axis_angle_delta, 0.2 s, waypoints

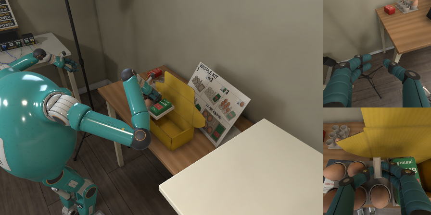R 452 -387 186, 62 -19 -76, -30 -95 -1, 10, tips 0 -12 145, 12 14 146, -12 15 147. L 465 291 140, 71 -33 -62, -56 -80 -21, 26, tips 0 22 145, 12 -21 147, -12 -21 146. Base. Camera -367 -987 916, 64 44 -62, 56 -83 0

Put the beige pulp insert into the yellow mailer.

right position: -0.2 -2.1 -0.1; rotation: -0.10 0.16 -0.98 2.6; gripper: 0.0; thumb: 0.0 2.7 -1.6; index: 0.0 -2.4 -1.2; middle: 0.0 -2.3 -1.2
left position: 0.0 0.0 0.0; gripper: 2.6; thumb: 0.0 0.0 0.0; index: 0.0 0.0 0.0; middle: 0.0 0.1 0.0
base: 0.0 0.0 0.0
